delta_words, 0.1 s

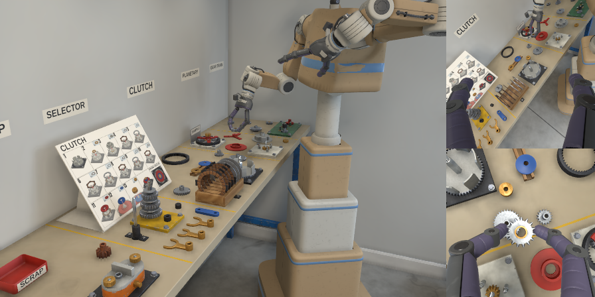R 56 510 1790, -34 87 -34, -71 0 70, 33, tips 0 -25 146, 0 25 146. L 248 168 1290, -44 53 72, 90 32 31, 126, tips 0 75 146, 0 -74 147. Base. Camera 1511, 0 32 95, 100 0 0

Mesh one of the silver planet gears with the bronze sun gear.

R right 49 down 14 away 9 ccw 13 close 15t500516495i500477492 L right 0 tipaway 0
